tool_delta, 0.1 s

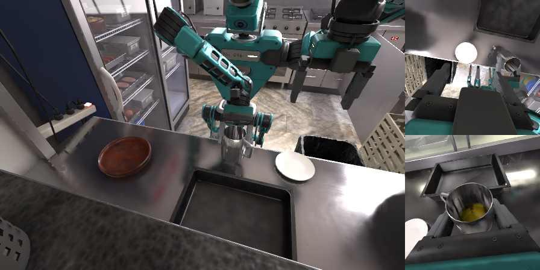R 89 433 439, -20 50 -84, -97 0 22, 77. L 251 229 365, 0 100 0, -96 0 29, 94. Camera 1397, -2 67 74, 100 3 0

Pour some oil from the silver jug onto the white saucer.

R504500498500500500479 L500500500
